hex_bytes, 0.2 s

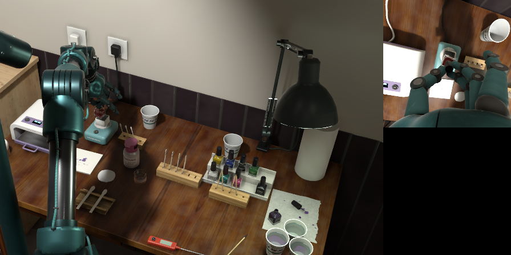R -272 1137 1525, 10 95 31, 99 -7 -10, 3, tips 0 -11 142, 35 77 145, 12 16 147, -12 6 145, -35 77 145. Camera 1299, 4 63 78, 100 -6 0

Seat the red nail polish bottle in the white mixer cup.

84A84C8388B17AC67DFFF800800800800800800800800800800800800800800800
